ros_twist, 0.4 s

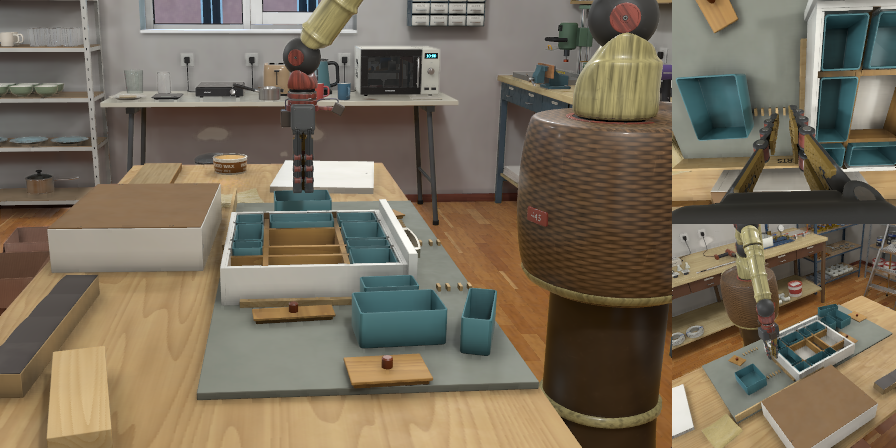R 539 -406 131, 0 1 -100, 31 95 1, 16. Base. Camera 1141 1200 509, -38 -89 -27, -92 39 0

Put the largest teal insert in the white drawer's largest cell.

twist: {linear: {x: -0.061, y: -0.155, z: -0.042}, angular: {x: 0.00, y: 0.00, z: 0.01}}
gripper: {position: 0.016}
cmd_vel: {linear: {x: 0.000, y: 0.000}, angular: {z: 0.000}}
